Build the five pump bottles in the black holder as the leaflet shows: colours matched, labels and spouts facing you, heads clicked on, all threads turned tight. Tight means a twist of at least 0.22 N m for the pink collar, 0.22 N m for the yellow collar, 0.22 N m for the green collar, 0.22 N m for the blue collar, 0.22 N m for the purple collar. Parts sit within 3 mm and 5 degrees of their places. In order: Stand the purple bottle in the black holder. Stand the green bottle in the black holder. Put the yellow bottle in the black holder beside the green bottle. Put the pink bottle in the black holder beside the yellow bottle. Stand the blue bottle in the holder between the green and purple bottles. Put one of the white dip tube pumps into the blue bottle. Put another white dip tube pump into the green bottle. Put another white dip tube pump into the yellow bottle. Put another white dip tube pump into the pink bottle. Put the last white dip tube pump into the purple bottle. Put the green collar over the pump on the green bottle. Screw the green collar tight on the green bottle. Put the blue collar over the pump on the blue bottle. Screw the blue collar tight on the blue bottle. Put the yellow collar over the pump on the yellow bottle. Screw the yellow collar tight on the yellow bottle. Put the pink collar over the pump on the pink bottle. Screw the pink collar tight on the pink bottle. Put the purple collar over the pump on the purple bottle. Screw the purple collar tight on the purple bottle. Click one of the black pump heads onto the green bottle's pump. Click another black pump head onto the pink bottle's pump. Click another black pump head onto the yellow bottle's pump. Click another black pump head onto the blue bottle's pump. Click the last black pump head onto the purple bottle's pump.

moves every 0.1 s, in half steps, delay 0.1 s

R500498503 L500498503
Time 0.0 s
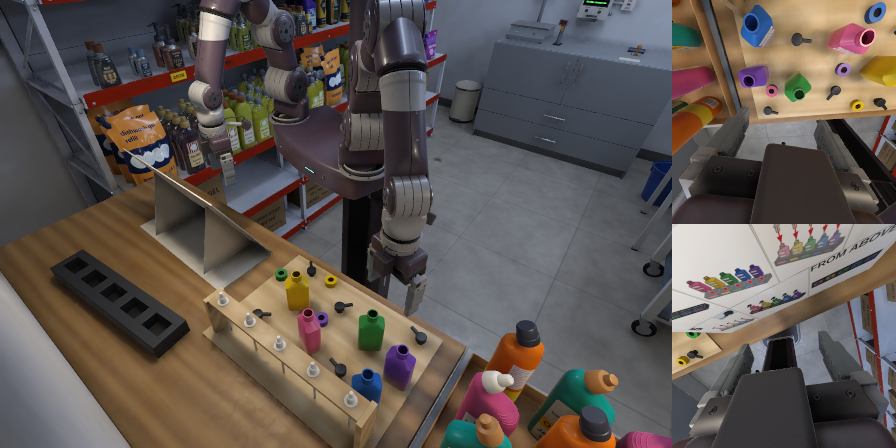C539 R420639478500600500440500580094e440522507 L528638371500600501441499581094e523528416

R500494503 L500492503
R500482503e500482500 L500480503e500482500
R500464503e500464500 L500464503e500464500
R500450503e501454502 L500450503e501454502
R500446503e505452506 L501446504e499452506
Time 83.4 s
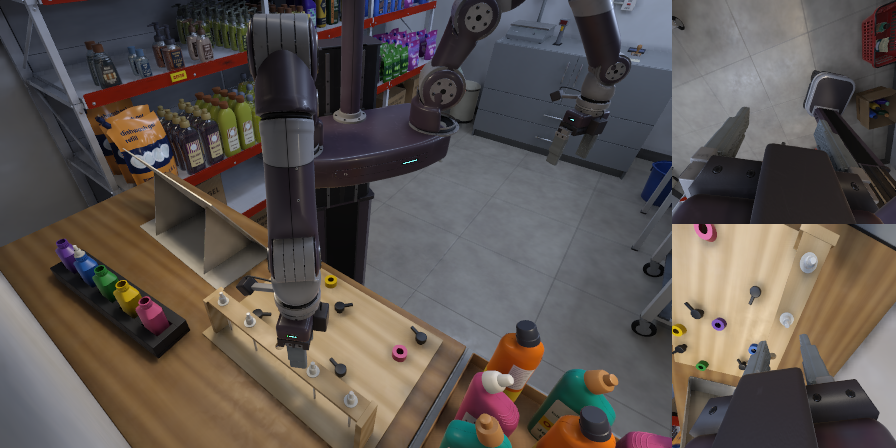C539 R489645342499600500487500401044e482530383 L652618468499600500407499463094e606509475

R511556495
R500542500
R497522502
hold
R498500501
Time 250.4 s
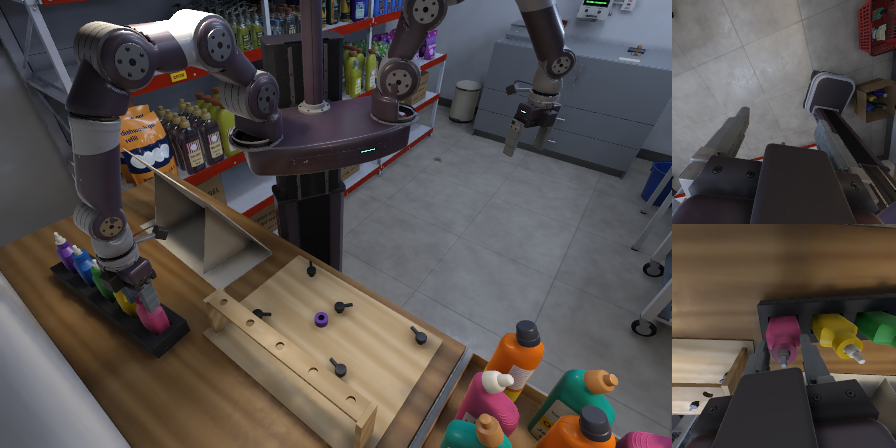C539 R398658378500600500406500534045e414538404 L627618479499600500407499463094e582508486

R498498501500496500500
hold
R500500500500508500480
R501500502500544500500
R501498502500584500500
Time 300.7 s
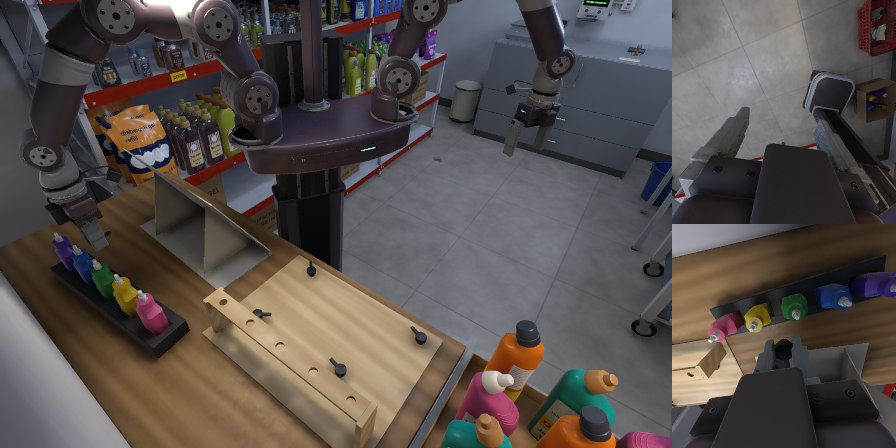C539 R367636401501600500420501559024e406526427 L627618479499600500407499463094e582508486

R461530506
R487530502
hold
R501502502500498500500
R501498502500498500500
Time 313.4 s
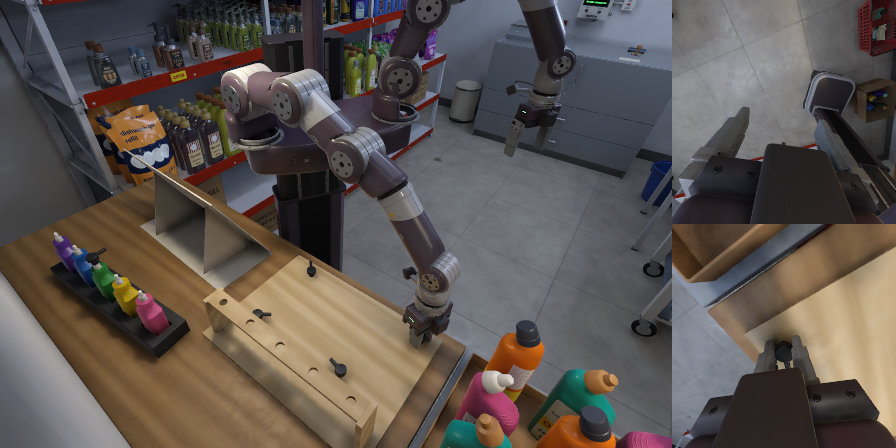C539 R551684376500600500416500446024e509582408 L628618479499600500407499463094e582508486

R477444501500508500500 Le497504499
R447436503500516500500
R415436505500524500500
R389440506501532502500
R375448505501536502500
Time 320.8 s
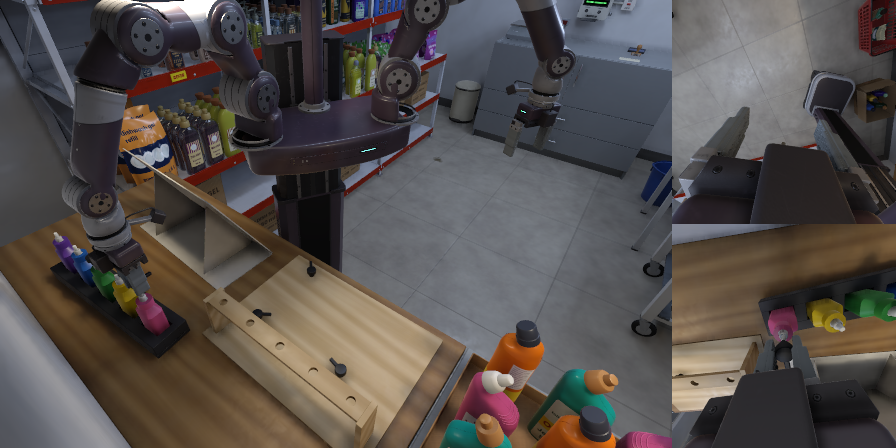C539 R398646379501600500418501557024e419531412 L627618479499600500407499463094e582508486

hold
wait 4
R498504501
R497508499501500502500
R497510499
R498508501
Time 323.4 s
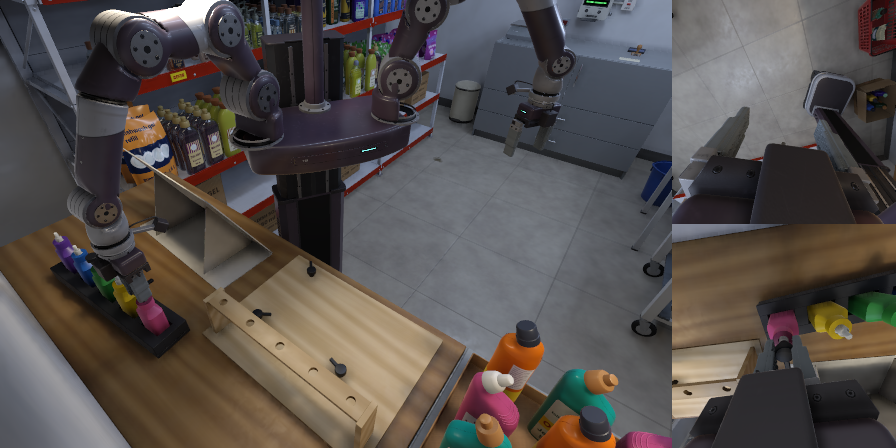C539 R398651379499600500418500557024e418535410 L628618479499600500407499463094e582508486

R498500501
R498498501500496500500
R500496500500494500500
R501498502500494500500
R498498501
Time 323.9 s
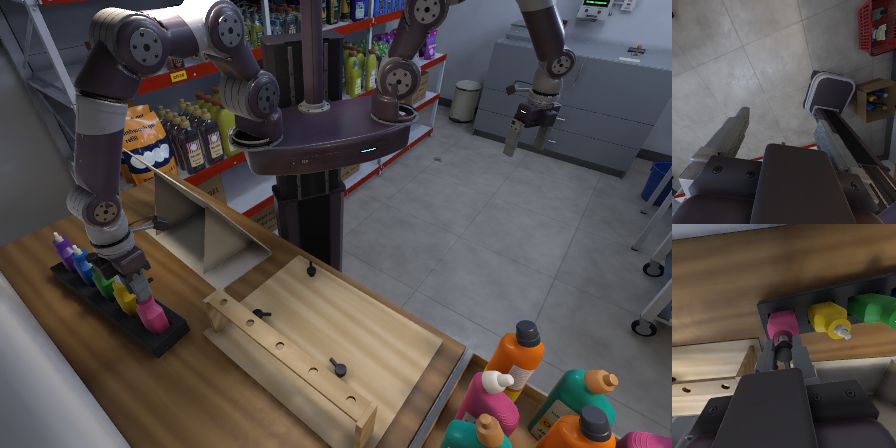C539 R398650379500600500416500554024e418534410 L627618479499600500407499463094e582508486

hold
hold
R500500500499500498522
hold
R499500503500500500500
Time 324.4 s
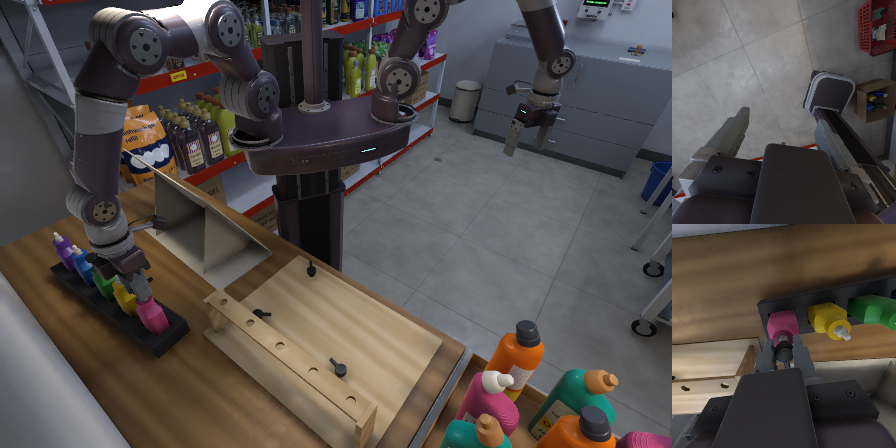C539 R398650379500600500416500554042e418534410 L627618479499600500407499463094e582508486

hold
R501494502
R500474500
R504456499500498500500
R528452499500492500500
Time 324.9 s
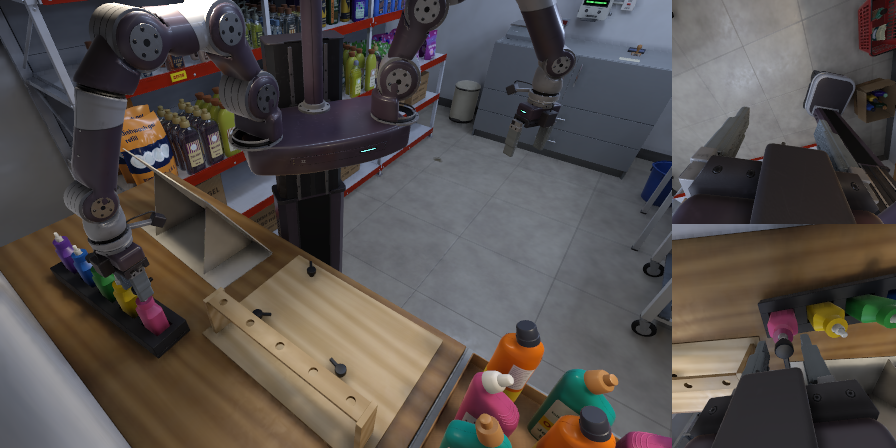C539 R398647378500600500415500553046e419533411 L627618479499600500407499463094e582508486

R555460493500482500500
R590478484500468500500
R618494480502458499500
R632506479502454499500
R633512477501454497500
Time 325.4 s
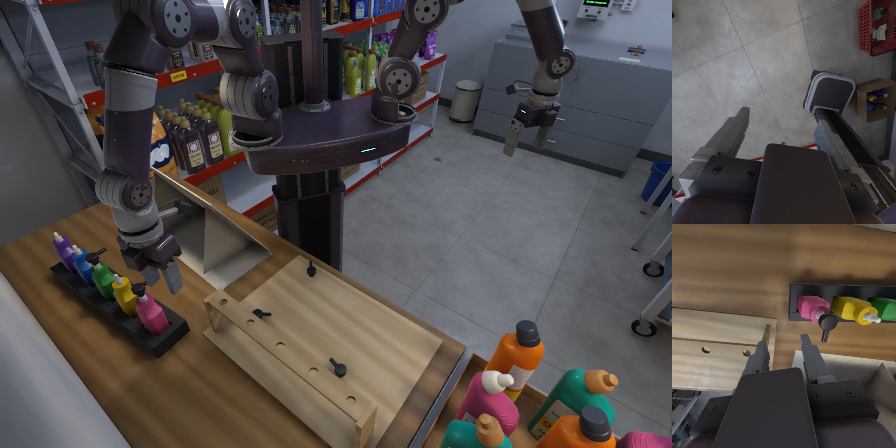C539 R419640375499600500405499531046e431525412 L627618479499600500407499463094e582508486

R633514480501452497500
R633516480501452497500
R633520480499452496500
R631522481498452497500
R632526483498452497500
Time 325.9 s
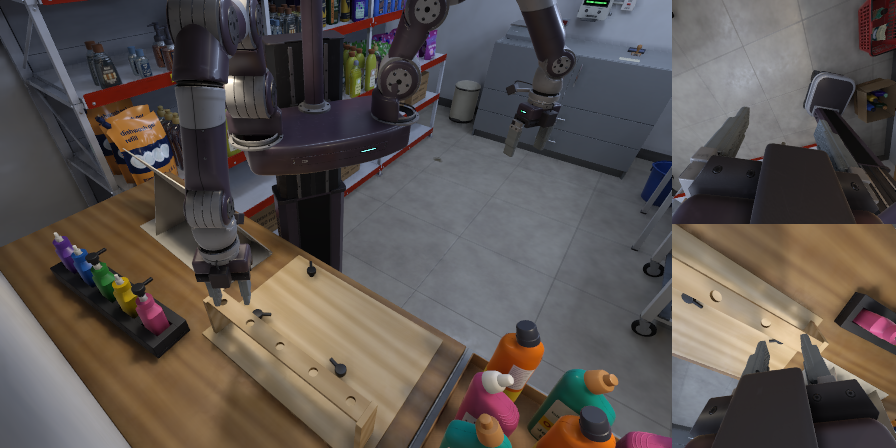C539 R454645370499600500401499488046e450527406 L627618479499600500407499463094e582508486

R632530483501452497500
R631534484501452497500
R626540480499452496500
R616556470499452496500
R604568458501452497500
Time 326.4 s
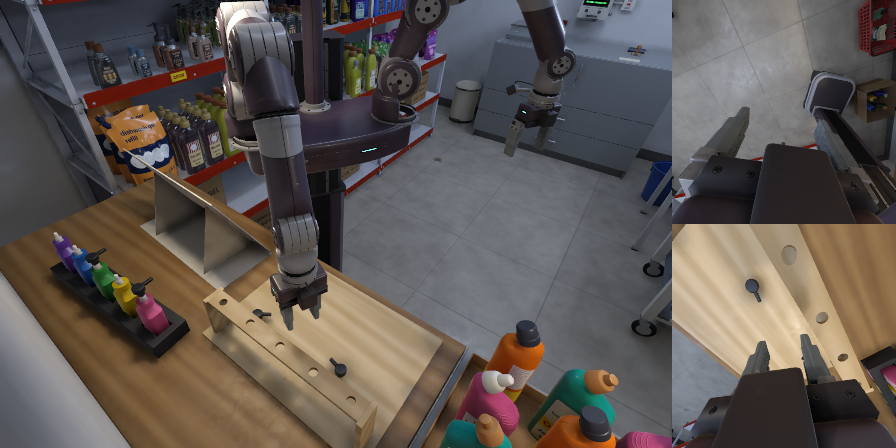C539 R488654365499600500415500447046e471536401 L628618479499600500407499463094e582508486

R583578455498458497500
R561582458498468497500
R535570473498480497500
R512550490
R502526499
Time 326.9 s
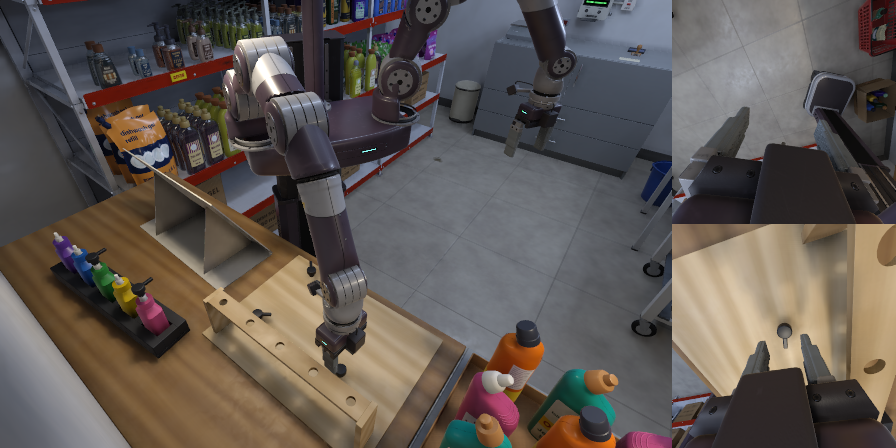C539 R505673356499600501434500425046e484560393 L628618479499600500407499463094e582508486

hold
R498500501
hold
hold
hold
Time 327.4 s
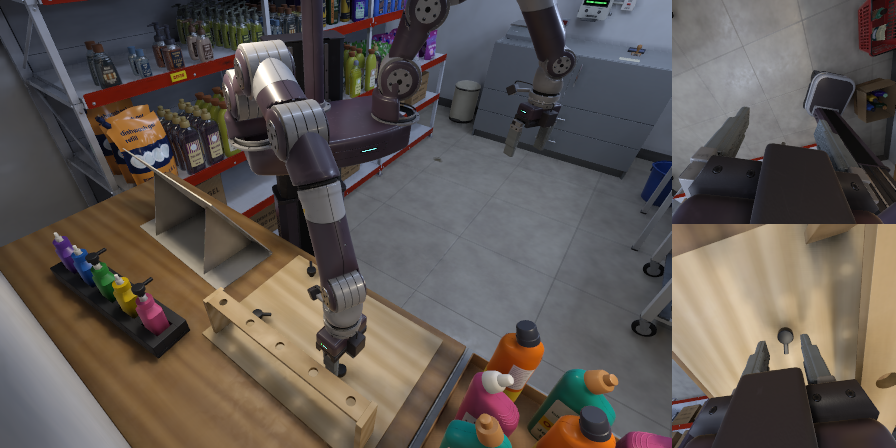C539 R505675356500600500434500425046e484563393 L628618479499600500407499463094e582508486

hold
R496498501
hold
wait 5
R499520498
R499540496
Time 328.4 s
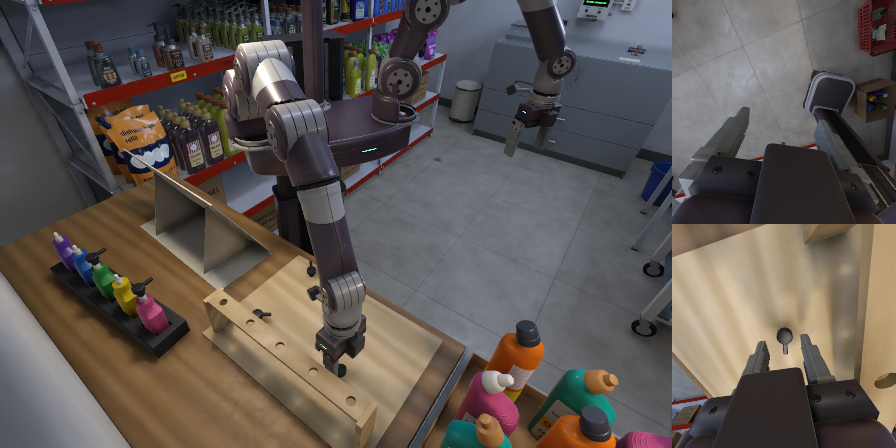C539 R505675356500600500434500425046e484563393 L628618479499600500407499463094e582508486

R498544497
R497538499
R498522501
hold
hold
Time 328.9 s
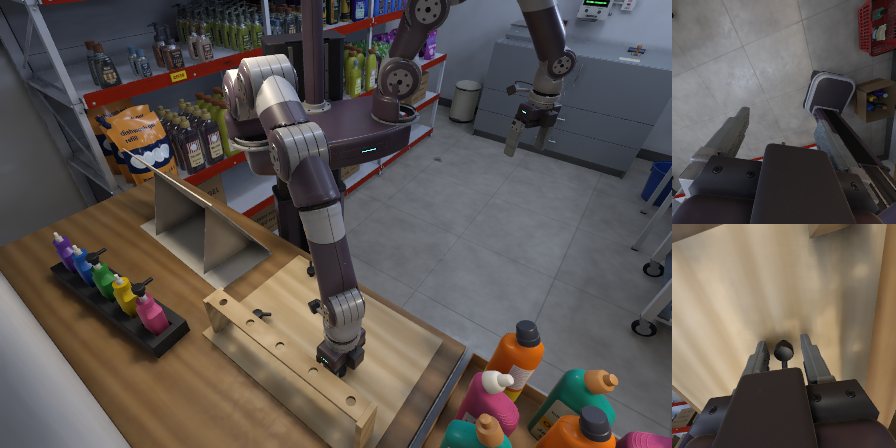C539 R505685355500600500434500425046e484572392 L628618479499600500407499463094e582508486

hold
hold
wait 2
R498498501500500500460
R498498501500500500460
R498498501500500500462
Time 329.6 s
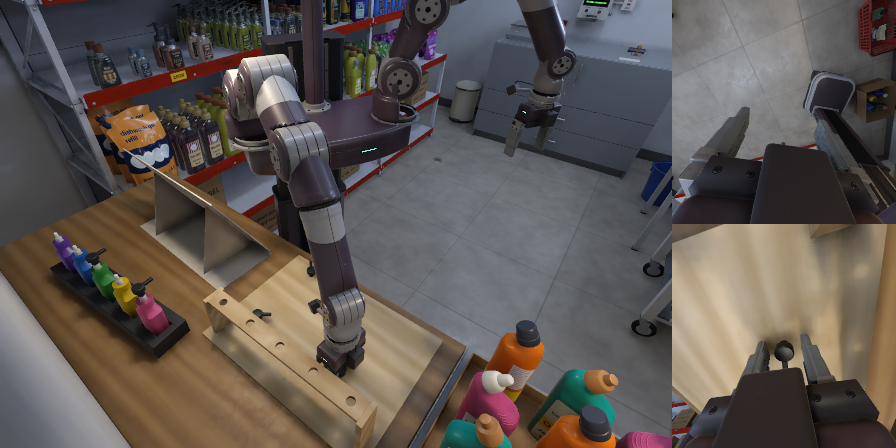C539 R505685355500600500434500425038e484572392 L628618479499600500407499463094e582508486

R496500501
R496486501
R497460502500502500500
R483432511500508500500
R460408526500518500500
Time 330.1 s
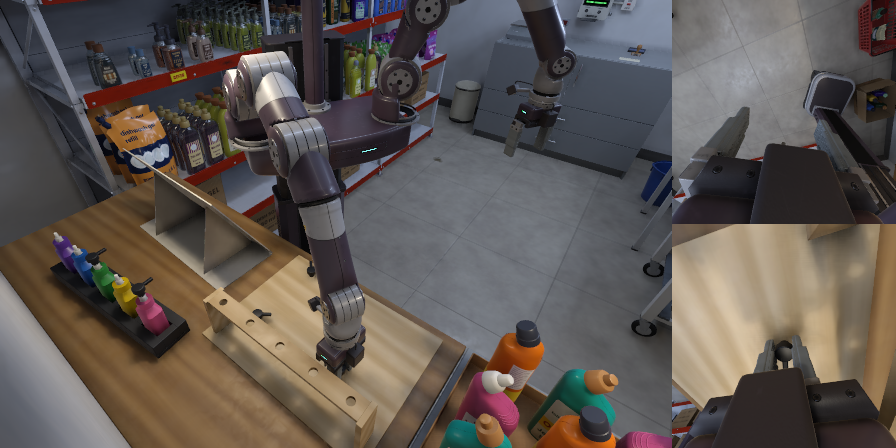C539 R505681355500600500433500425024e484568392 L628618479499600500407499463094e582508486

R437398539500530500500
R419398544503538501500
R404410539504542502500
R390422529504544502500
R382438517503542501500
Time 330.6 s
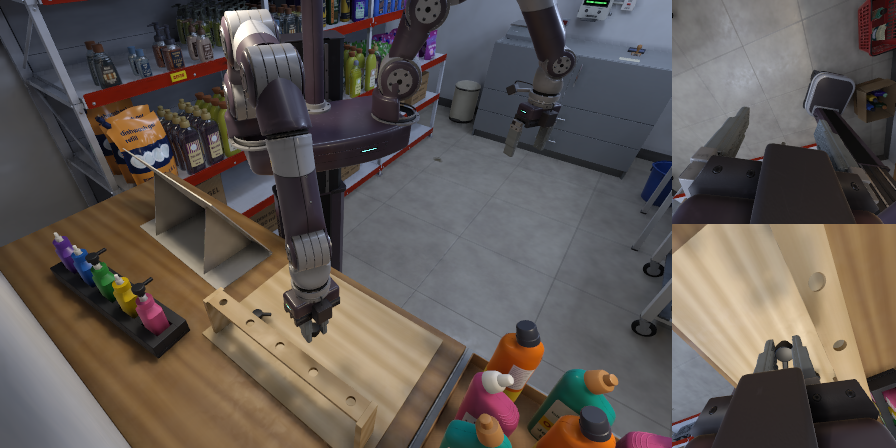C539 R489657363501600499416500446024e473541399 L628618479499600500407499463094e582508486

R382454510503540501500e428460521 Le500498500
R398466505502534503500
R426478503502526503500
R456486502501516502500
R481494503
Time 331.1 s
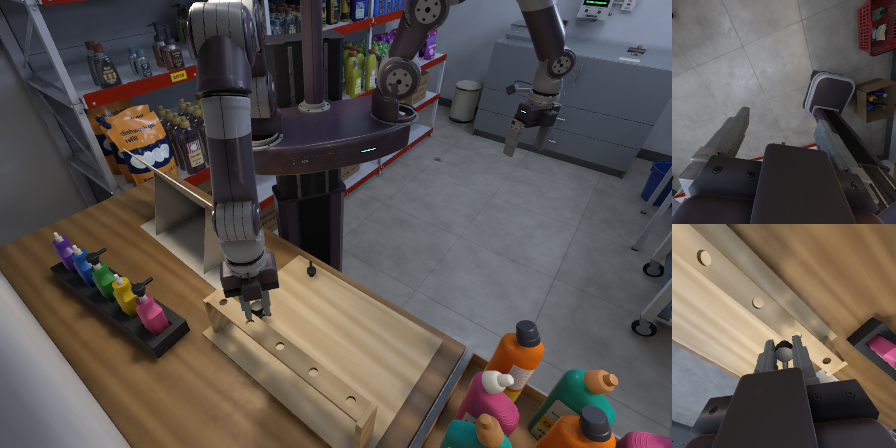C539 R462645365501600500403501476024e457530403 L627618479499600500407499463094e582508486

hold
hold
hold
B496499500
B485495500
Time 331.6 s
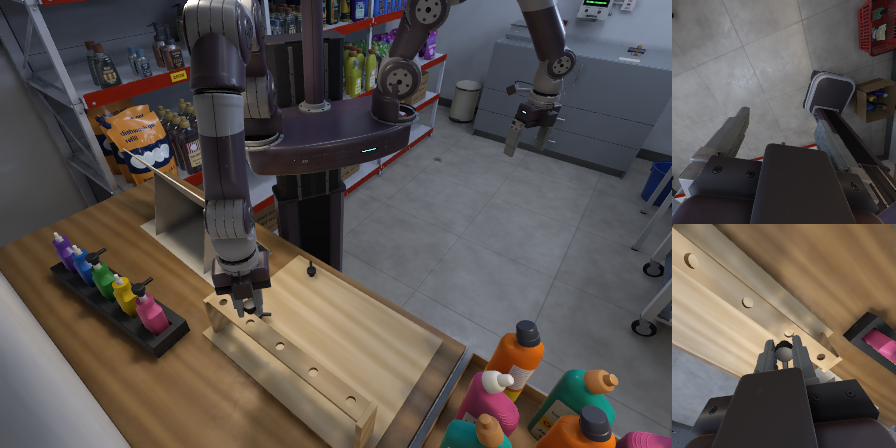C539 R460645365500600500402500478024e456530404 L628618479499600500407499463094e582508486

B470490500
B457486500
B450483501
B450483501
B457485500
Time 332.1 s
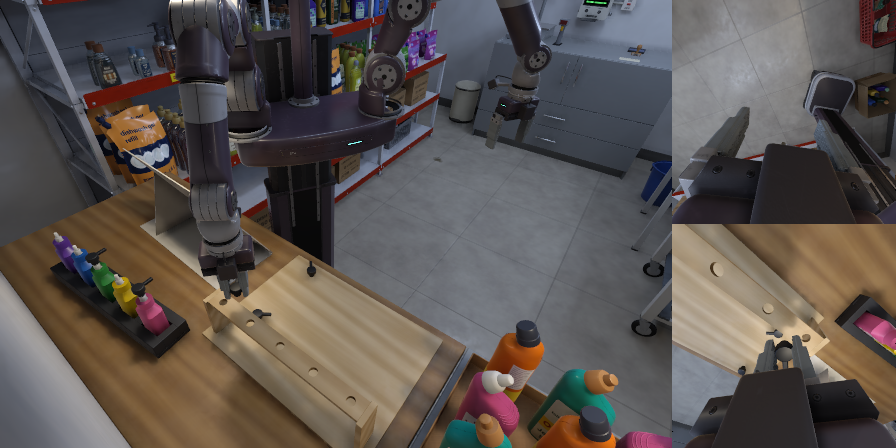C539 R449645379500600500402500478024e444529418 L616618493499600500407499463094e570507500

B469490500
B485495500
hold
hold
hold
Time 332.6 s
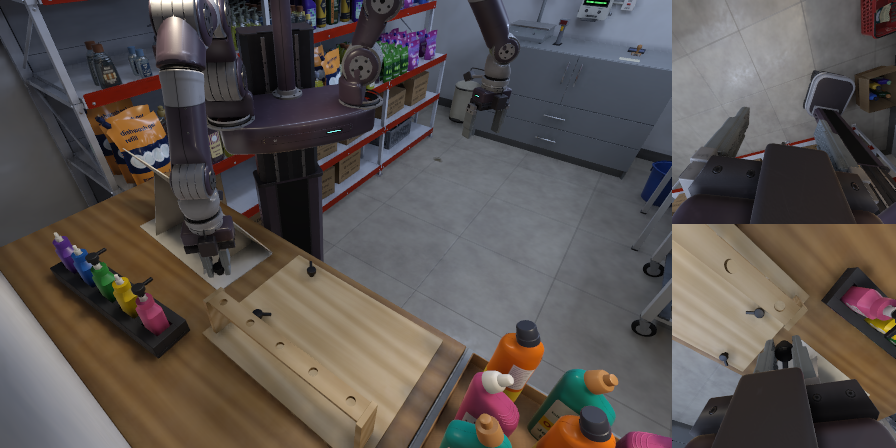C539 R439645390500600500402500478024e435530428 L606618504499600500407499463094e562508510

hold
hold
hold
hold
R501500497
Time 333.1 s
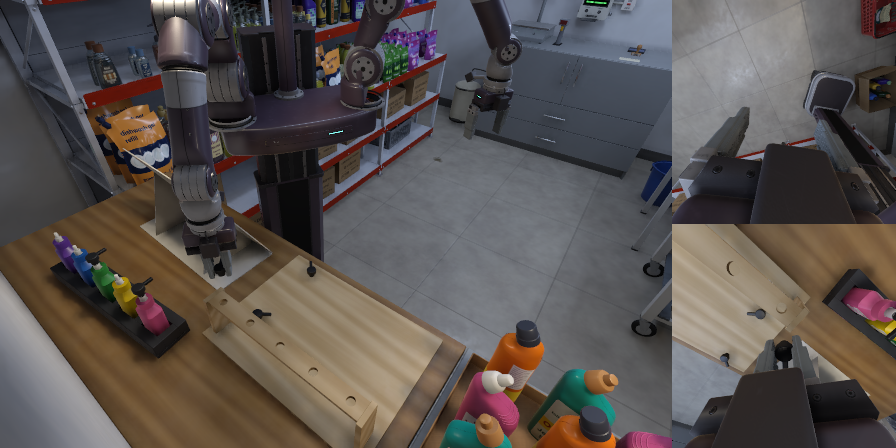C539 R440645390500600500402500478024e435529428 L607618504499600500407499463094e562508510

hold
hold
R472492504500508500500
R439484506500518500500
R403478506500532500500
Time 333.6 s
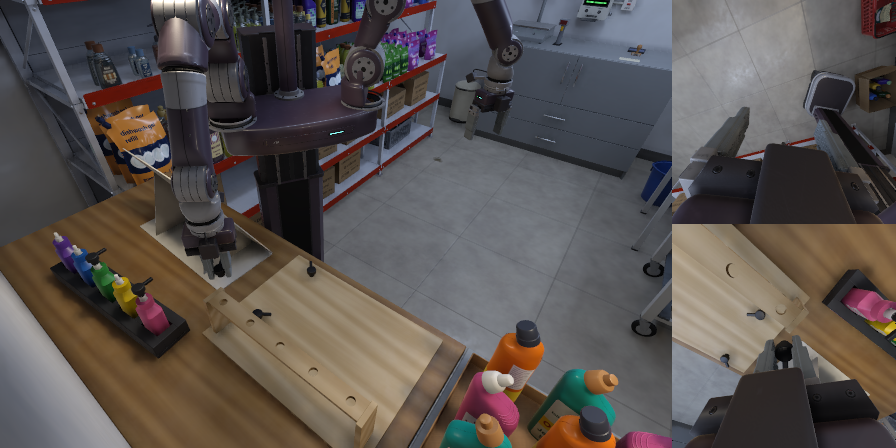C539 R438644389500600500402500480024e434529428 L607618503499600500407499463094e562508510

R375474505500540500500
R361472507501544502500
R358474509499546503500
R358478509499546503500
R361482510502544503500
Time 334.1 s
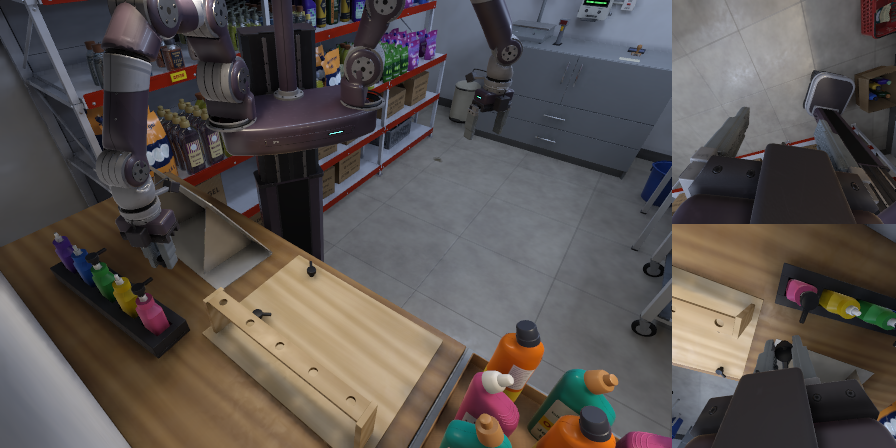C539 R407638390501600500401501515024e417526432 L607618503499600500407499463094e562508510

R375492510502538503500
R398508509499532503500
R438524504499520503500
R473534503
R494526502
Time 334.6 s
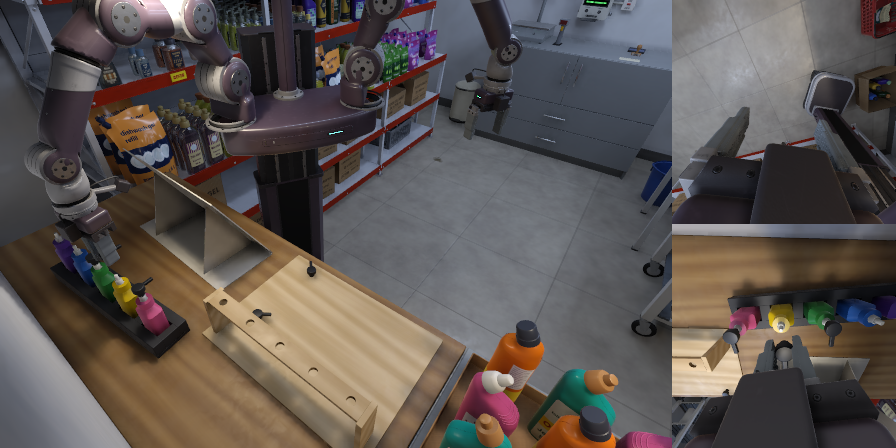C539 R379638391501600500411501545024e401530432 L607618503499600500407499463094e562508510

hold
hold
hold
hold
hold
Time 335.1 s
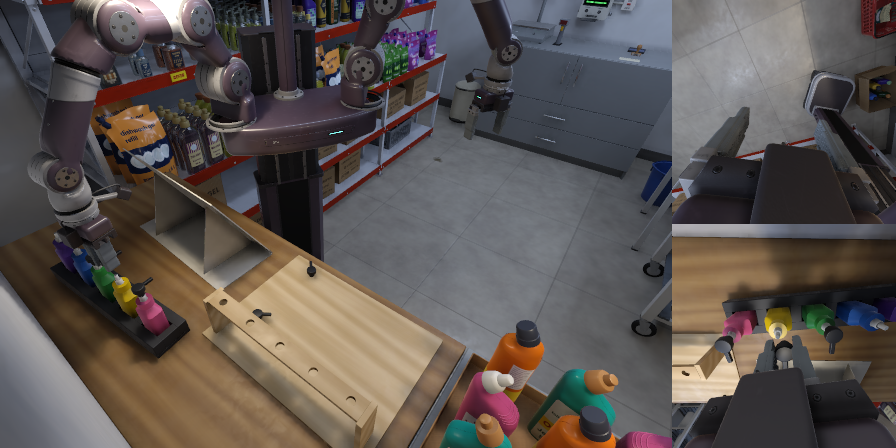C539 R378642391500600500411500545024e400532431 L607618503499600500407499463094e562508510

hold
R501498502
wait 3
R504506499
R508514495500496500500
R510518493
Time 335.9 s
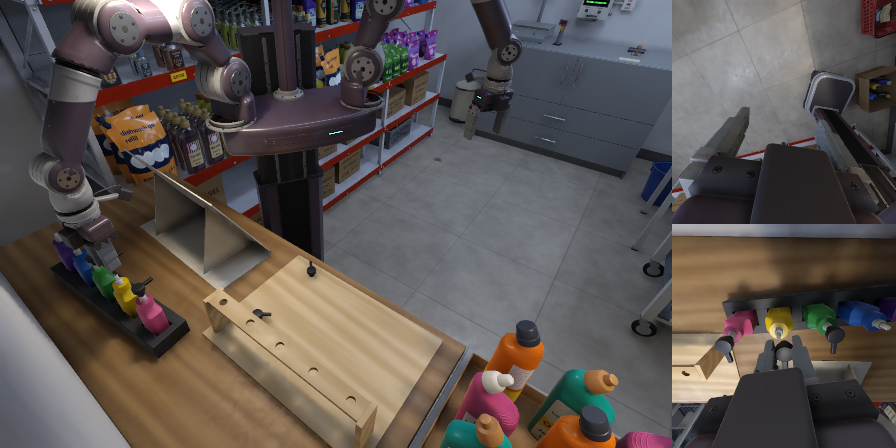C539 R379643391500600500411500545024e401532431 L607618503499600500407499463094e562508510

R508516495500496500500
hold
hold
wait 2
R501500502
hold
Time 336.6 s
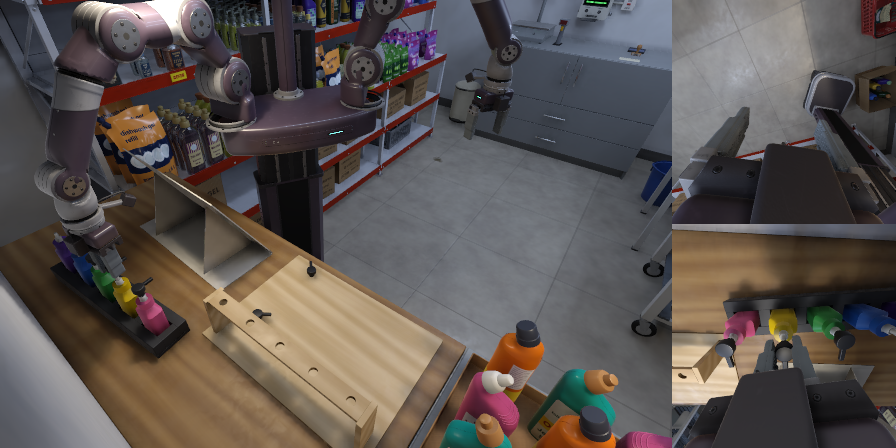C539 R380645390500600500410500543024e401535429 L607618503499600500407499463094e562508510

hold
R498498501
hold
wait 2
R498504501
R498508501
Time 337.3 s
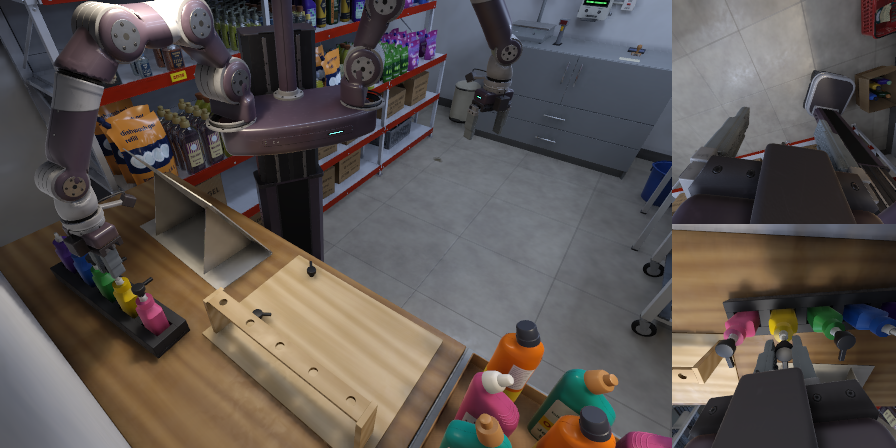C539 R380646390500600500410500543024e401535429 L607618503499600500407499463094e562508510

R498510501
R498508501
hold
hold
hold
R501506502
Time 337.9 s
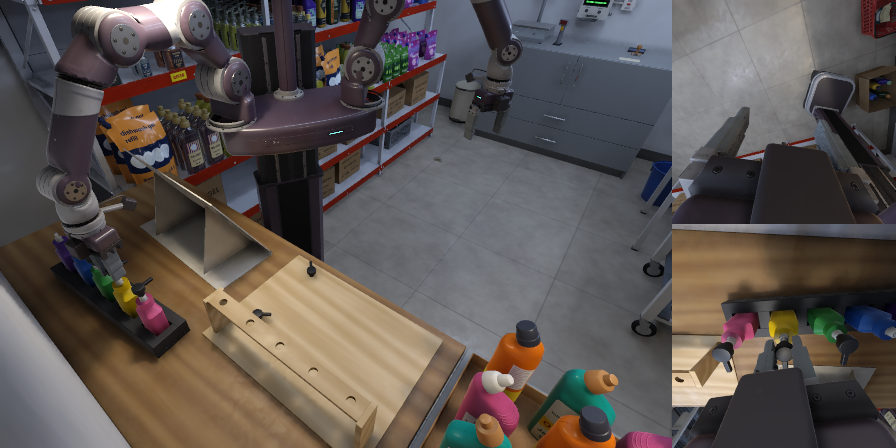C539 R380648390500600500410500543024e400536429 L607618503499600500407499463094e562508510

R501508502
R499508503
R498506501
hold
hold
R499510503
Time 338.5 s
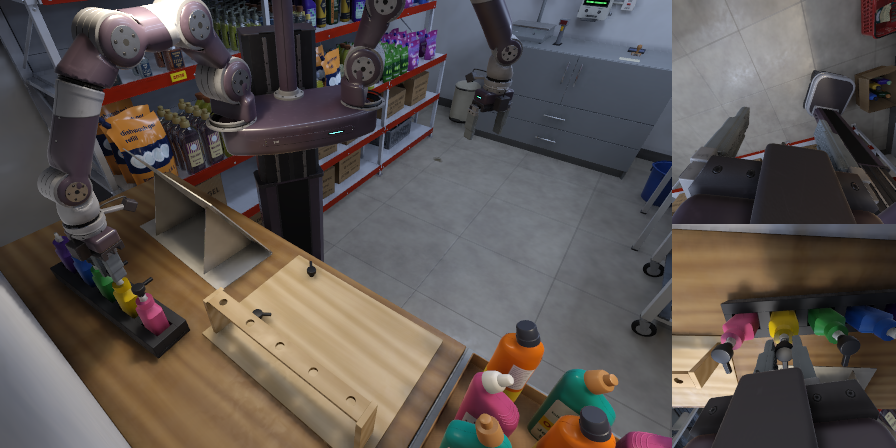C539 R380648390500600500410500543024e400537428 L607618504499600500407499463094e562508510

R499518503
R499522503
R499524503
R498520501
R499514503
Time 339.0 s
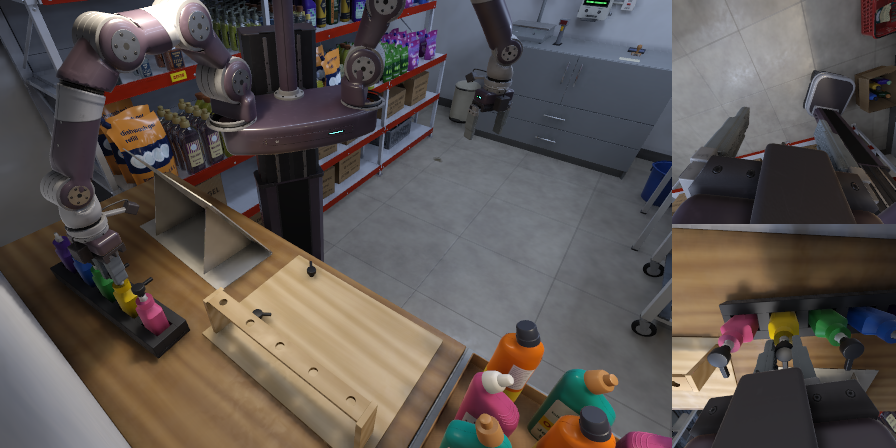C539 R380650390500600500410500543024e400539428 L607618504499600500407499463094e562508510

R499506503
R498500501
R498498501
R498496501499498498500
hold
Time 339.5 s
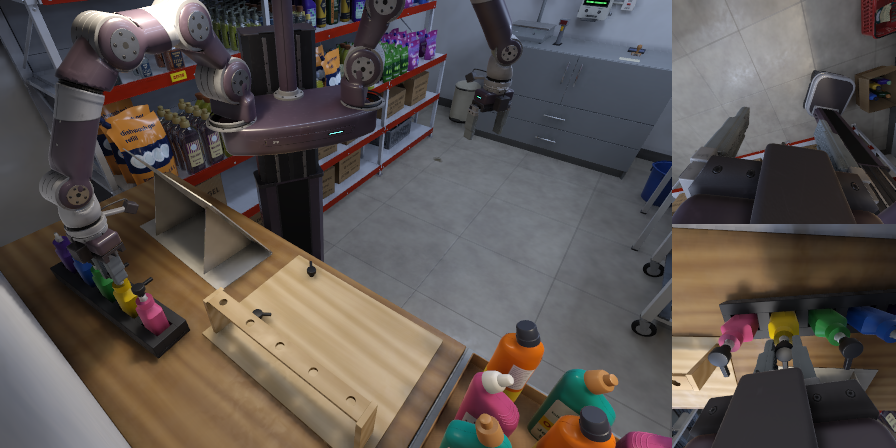C539 R380650390500600500410500543024e400538428 L607618503499600500407499463094e562508510

hold
hold
R501500502500500500522
hold
hold
R498498501
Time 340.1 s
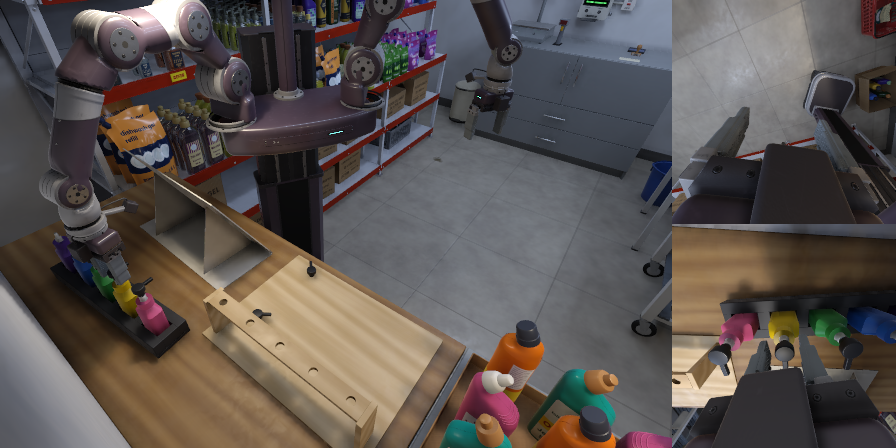C539 R380650390500600499409501542046e400538428 L607618503499600500407499463094e562508510

R498486501
R501464502
R515452505500504500500
R538456507500510500500
R570472509501518502500
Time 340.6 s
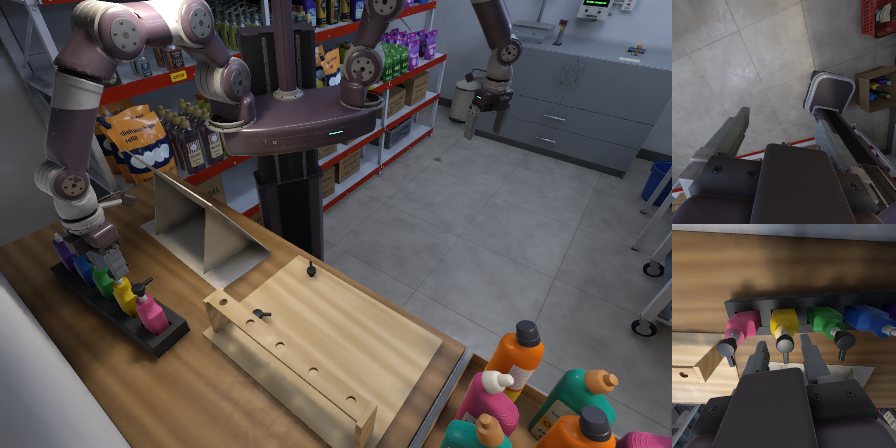C539 R381644390500600499410501543046e402533430 L607618503499600500407499463094e562508510

R605492511501526502500
R623508513501532502500
R629520514498534504500
R627528515497534507500
R626532518495534508500
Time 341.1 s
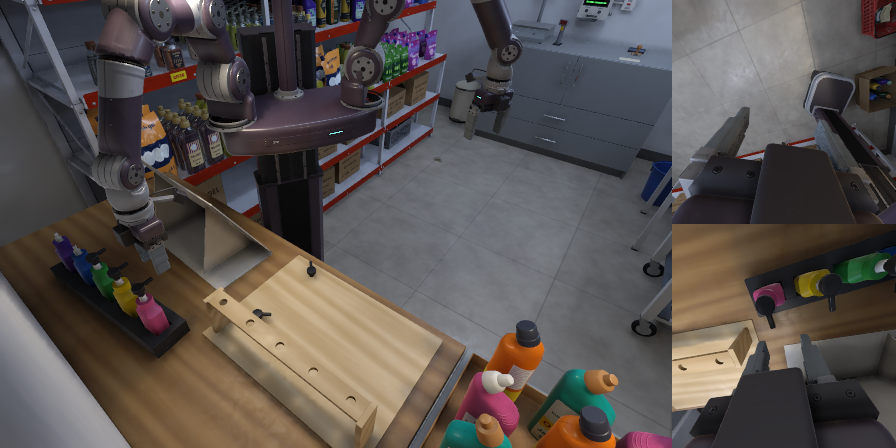C539 R407643393497600499423498563046e418527431 L607618503499600500407499463094e562508510

R625536516493534512500e590526506 Le500498500
R622540516491534515500
R614550507488536515500
R603562493485538514500
R582576480487538513500
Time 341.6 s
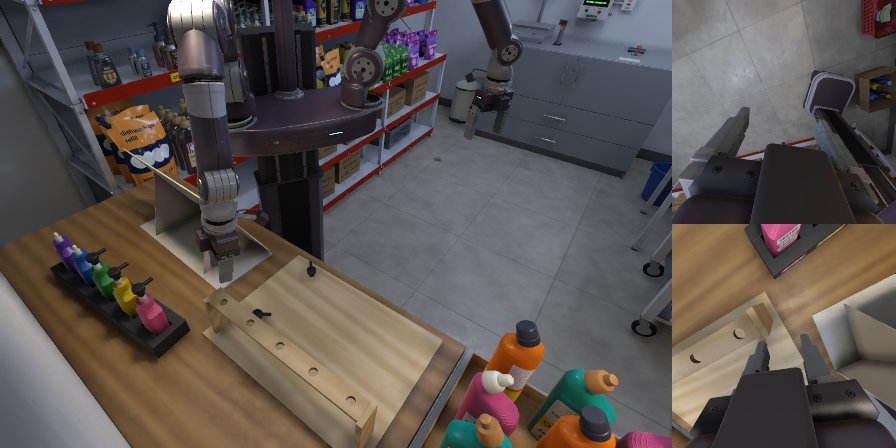C539 R440653396483598495447495585046e441535432 L607618503499600500407499463094e562508510

R559588469487536509500
R535582470489526505500
R515564483494514502500
R502538496
R498516501
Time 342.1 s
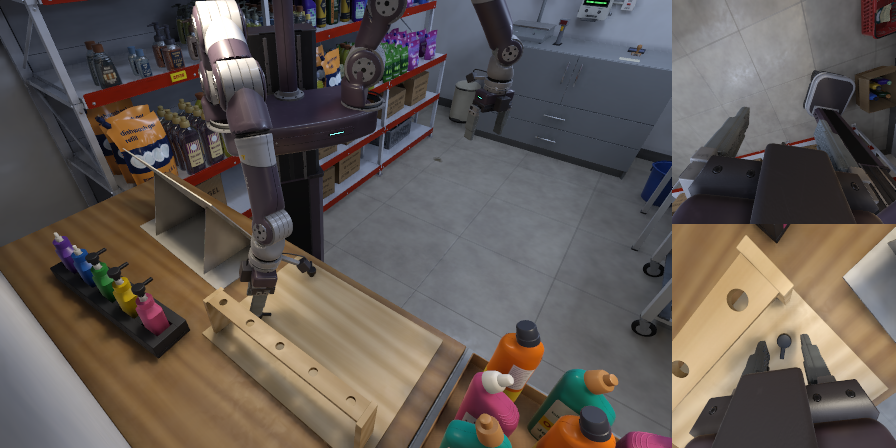C539 R454673390473596493472499596046e454557426 L607618503499600500407499463094e562508510

hold
hold
R497500499
hold
hold
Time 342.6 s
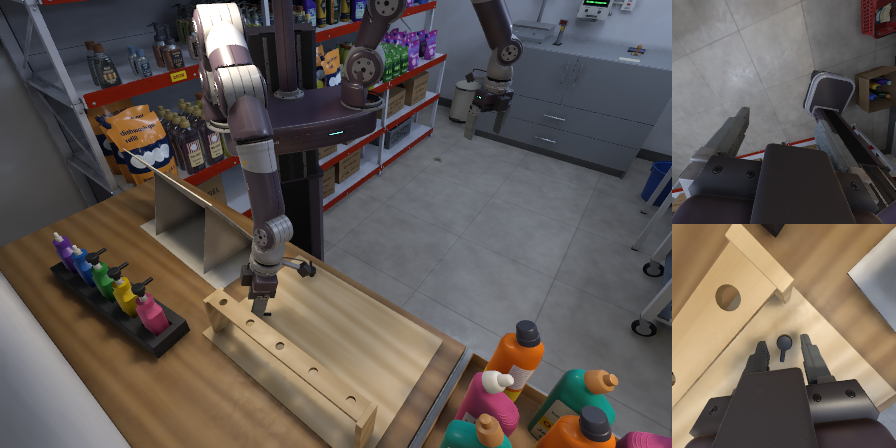C539 R454675390473596492472500596046e455559426 L607618503499600500407499463094e562508510

R496500501
hold
hold
hold
hold
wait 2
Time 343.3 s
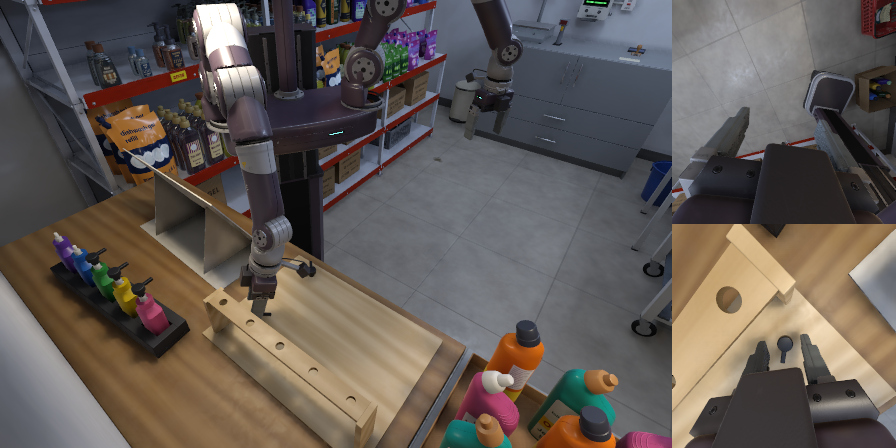C539 R454675390473596492472500596046e454559426 L607618503499600500407499463094e562508510

hold
hold
R498498504
hold
R498498501
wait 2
R498518501499494498500
R500538500499490498500
R500544500
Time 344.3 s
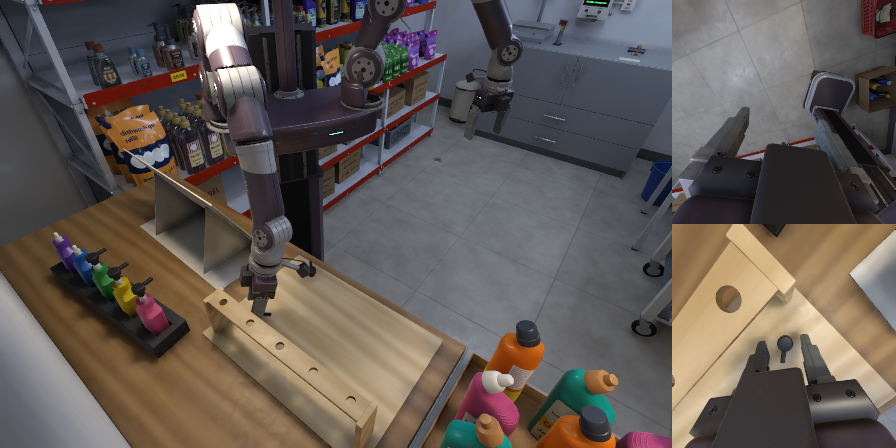C539 R454676390474596492470500595046e454560426 L607618503499600500407499463094e562508510

R500536500
R498520501
R498506501
hold
hold
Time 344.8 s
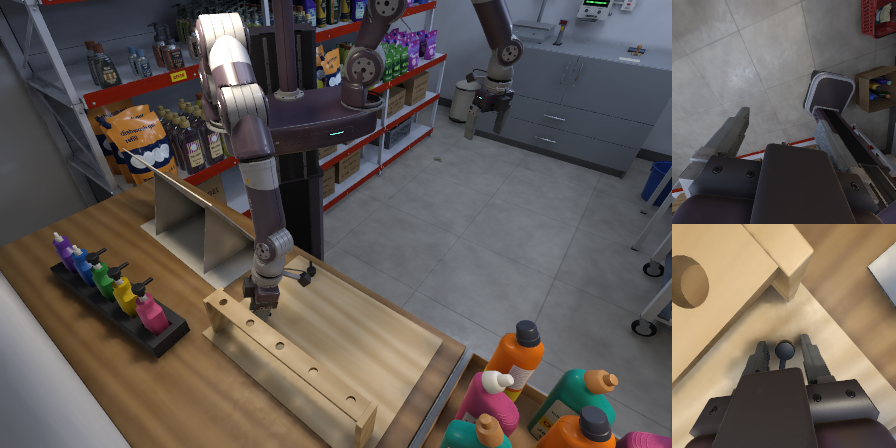C539 R454684390474596491467500595046e455567425 L607618503499600500407499463094e562508510

hold
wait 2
R498500501500498500460
R498500501500498500460
R498498501500500500462
hold
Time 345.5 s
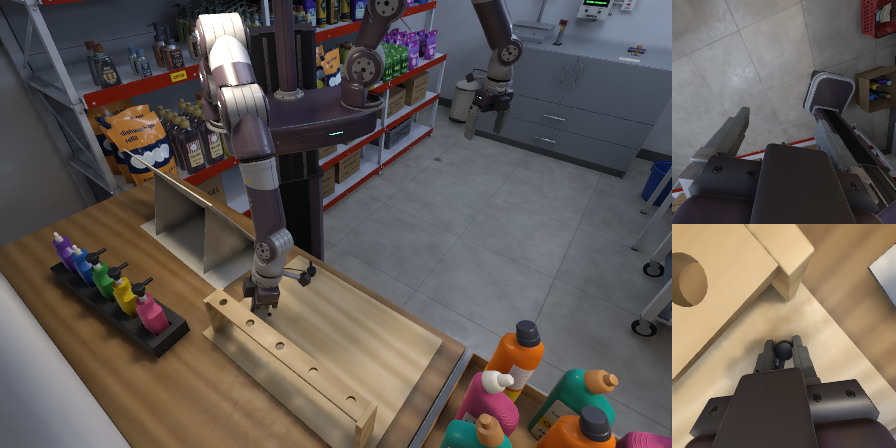C539 R454684390474596491467500594024e455567425 L607618503499600500407499463094e562508510

R497484502
R496462505
R484438515505494497500
R460424538514484493500
R435418554524474489500
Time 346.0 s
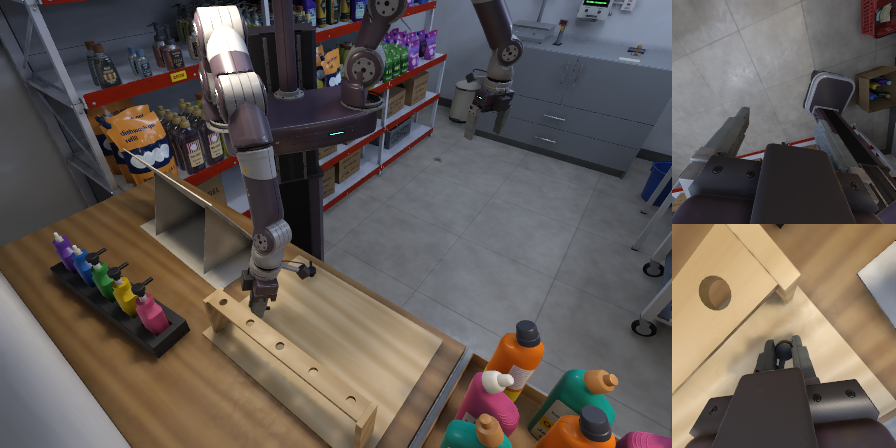C539 R453677391475596491465500594024e454560426 L607618503499600500407499463094e562508510

R414422563530470483500
R398428557532468479500
R387436543530470476500
R380442528524470478500
R376448521516470480500
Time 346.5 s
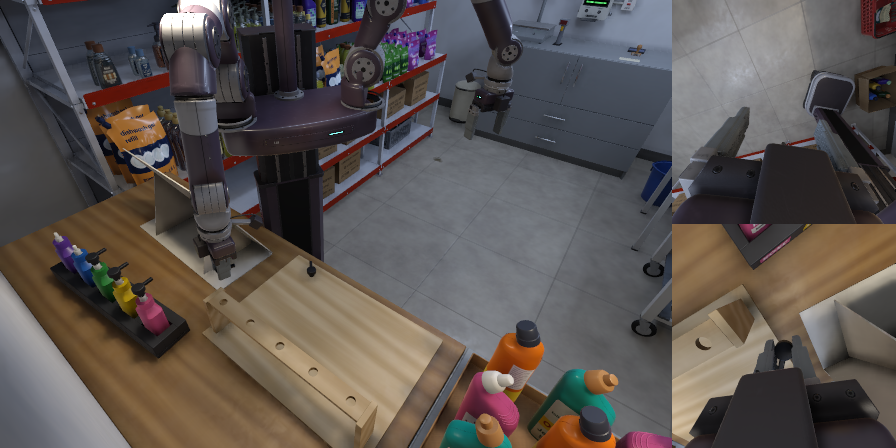C539 R431657404491599508440488579024e433537427 L607618504499600500407499463094e562508510

R372452519506470484500
R369456519498470487500
R368460517490470492500
R367464515482470498500
R364466515474470505500
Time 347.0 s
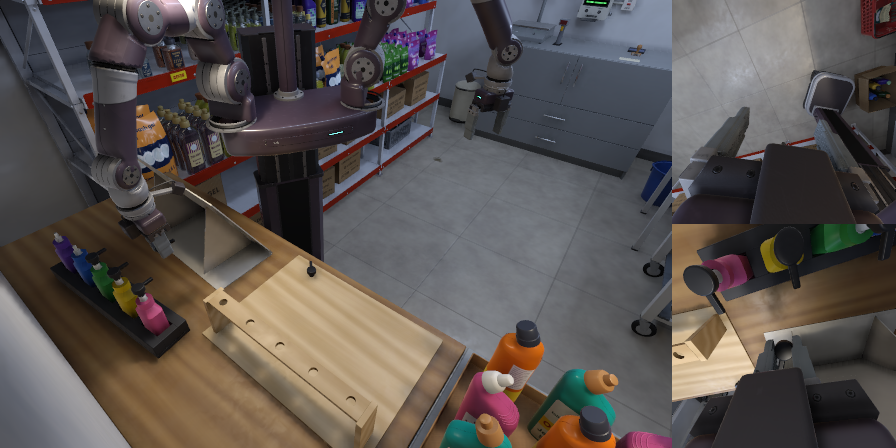C539 R397645408503599510420496560024e409528434 L607618503499600500407499463094e562508510

R363468513470470510500
R363468513470472512500
R361470514468472514500
R371480515472474516500
R390494514478478514500
